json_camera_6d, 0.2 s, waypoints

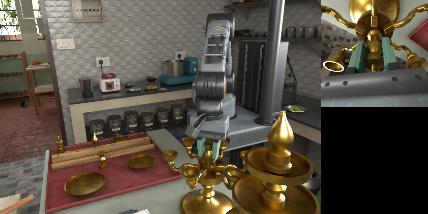R 135 123 697, 3 95 30, -91 -10 41, 28. Base. Camera 528, -3 -95 -31
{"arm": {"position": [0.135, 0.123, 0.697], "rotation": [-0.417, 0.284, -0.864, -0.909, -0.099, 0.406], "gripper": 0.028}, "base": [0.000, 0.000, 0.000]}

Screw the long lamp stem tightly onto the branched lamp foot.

{"arm": {"position": [0.136, 0.123, 0.701], "rotation": [-0.815, 0.199, -0.544, -0.578, -0.221, 0.785], "gripper": 0.000}, "base": [0.000, 0.000, 0.000]}
